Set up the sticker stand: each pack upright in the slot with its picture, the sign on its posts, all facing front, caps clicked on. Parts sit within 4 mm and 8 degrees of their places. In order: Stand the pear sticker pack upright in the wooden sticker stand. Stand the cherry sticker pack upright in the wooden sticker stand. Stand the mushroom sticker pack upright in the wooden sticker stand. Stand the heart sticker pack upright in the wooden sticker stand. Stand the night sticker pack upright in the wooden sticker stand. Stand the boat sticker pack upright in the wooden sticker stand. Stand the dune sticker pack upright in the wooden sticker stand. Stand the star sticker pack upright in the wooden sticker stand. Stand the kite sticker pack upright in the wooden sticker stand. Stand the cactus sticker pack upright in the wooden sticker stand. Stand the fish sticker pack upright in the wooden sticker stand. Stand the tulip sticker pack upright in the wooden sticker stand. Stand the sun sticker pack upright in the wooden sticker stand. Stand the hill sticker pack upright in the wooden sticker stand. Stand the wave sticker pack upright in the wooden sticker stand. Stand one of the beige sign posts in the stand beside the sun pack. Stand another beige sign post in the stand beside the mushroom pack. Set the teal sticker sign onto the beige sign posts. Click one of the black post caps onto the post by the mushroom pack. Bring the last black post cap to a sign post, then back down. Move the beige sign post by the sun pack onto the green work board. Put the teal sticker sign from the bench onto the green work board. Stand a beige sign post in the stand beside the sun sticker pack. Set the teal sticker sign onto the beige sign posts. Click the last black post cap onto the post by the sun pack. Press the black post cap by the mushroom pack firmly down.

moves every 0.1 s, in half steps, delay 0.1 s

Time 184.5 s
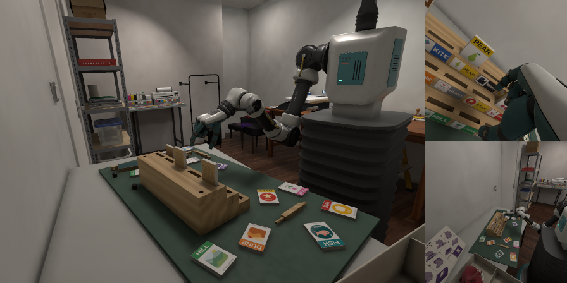C517 R486561445468594491415467460043t515507624i515586625m506544574r490541566l478539559e579568493

R486522579475568483500
R486522579477568484500
R486522579477570486500
R486524577476570488500
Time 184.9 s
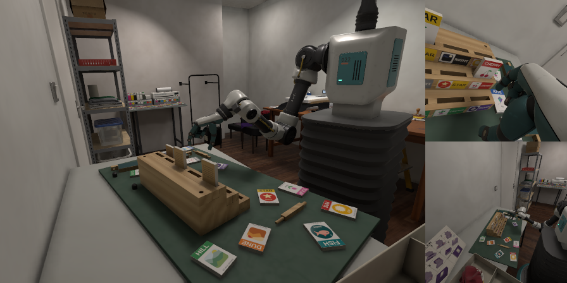C517 R483566460474596488404474507043t515507625i515586625m506544574r490541566l478539559e577568502

R487526575476570490500
R487526575475570492500
R489526576477570492500
R489526574477572492500
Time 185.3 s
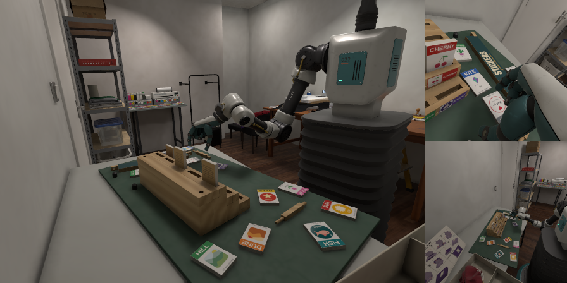C517 R480572475474595485416485553043t515507625i515586625m506544574r490541566l478539559e574566509

R492526570479570493500
R493526560483562496500
R495526550486550498500
R497528534490536499500
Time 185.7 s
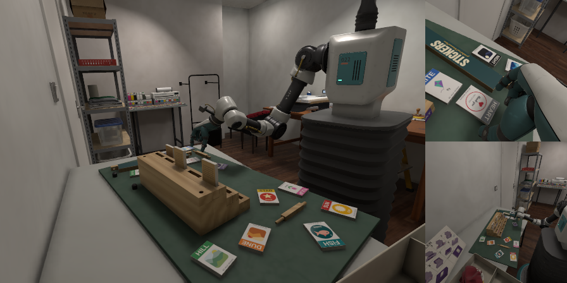C517 R478578488470594484448497585043t515507625i515586625m506544574r490541566l478539559e570564514

R500530523496522499500
R502524509
R504516501
R502506499500500500500
